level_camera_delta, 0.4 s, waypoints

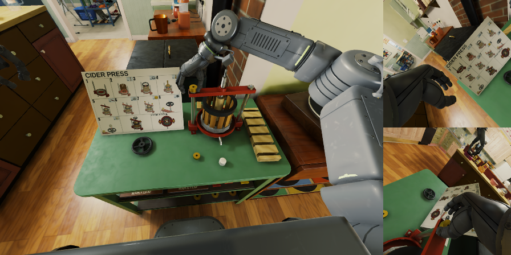R -2 301 409, 0 100 0, -100 0 -10, 39, tips 12 15 105, 18 66 105, 3 66 105, -11 67 102, -23 68 92. L -439 199 309, 1 100 0, -10 0 -99, 20, tips 12 -23 105, 20 -55 106, 5 -56 105, -8 -33 56, -18 -33 50. Base. Head -6 52. Camera 540, 0 78 62, 100 0 0

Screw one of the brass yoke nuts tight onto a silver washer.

R493500504500500500502t500498500m500500500r500499500l500500500 L500500500500500500501t500500500i500501500m500500500l500500500 B500500500
